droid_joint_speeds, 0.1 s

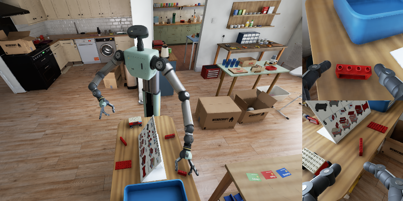R joints 28 46 -38 106 -56 0 132, 515 -68 1022, 20 80 -57, 97 -24 1, 38, tips 0 -29 144, 23 102 129, 0 26 146, -23 102 129. L joints 15 52 -26 44 -10 9 148, 607 690 847, 81 16 -56, 20 -98 1, 75, tips 0 47 145, 23 -100 132, 0 -45 147, -23 -103 129. Torso joints 874. Base. Camera 1130 754 1883, -68 -41 -61, -50 86 -3

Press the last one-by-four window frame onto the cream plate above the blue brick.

[0.11, -0.24, -0.28, -0.05, -0.23, 0.08, -0.31, 0.85, 0.000, 0.026, 0.000, 0.000, 0.000, 0.000, 0.000, -0.018, 0.000, 0.000, 0.000, 0.000, 0.11, -0.05, -0.04, -0.17, -0.02, 0.08, -0.06, 0.46, 0.000, 0.000, 0.000, 0.000, 0.000, 0.000, 0.000, 0.017, 0.000, 0.000, 0.000, 0.000, 0.000, 0.000, 0.000, 0.00]
